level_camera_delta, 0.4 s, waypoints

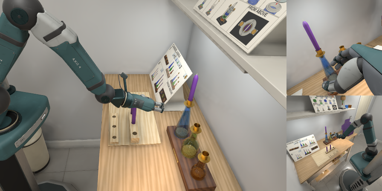R 94 549 702, 53 49 69, 79 0 -61, 45, tips 15 17 124, 22 77 125, 4 77 126. Base. Camera 793, 4 59 81, 100 -7 0

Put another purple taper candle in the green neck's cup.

R393620541499486501501t500500500i500501500m500500500 B500500500
